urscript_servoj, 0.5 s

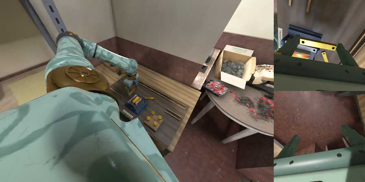R joints 66 47 -77 122 108 -114 110, 370 -187 976, 0 -1 -100, 0 100 -1, 110. L joints 64 94 -92 110 98 -70 -25, 299 503 919, 1 1 -100, 90 43 1, 95. Torso joints 402. Base. Head 60 48. Camera 85 68 1438, 34 58 -74, 86 -51 0
servoj([1.1537, 0.8255, -1.3390, 2.1323, 1.8765, -1.9980, 1.9175]) # right
rq_move(0) # right
servoj([1.1233, 1.6343, -1.6022, 1.9240, 1.7130, -1.2212, -0.4430]) # left
rq_move(34) # left
set_torso([0.402])
set_base([0.000, 0.000, 0.0000])
set_head([1.0394, 0.8346])

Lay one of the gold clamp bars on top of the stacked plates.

servoj([1.1534, 0.8266, -1.3386, 2.1337, 1.8760, -1.9977, 1.9175]) # right
servoj([1.0836, 1.6804, -1.6199, 2.1144, 1.6024, -1.2009, -0.3589]) # left
rq_move(57) # left
set_base([0.000, 0.000, 0.0001])
set_head([1.0376, 0.8350])
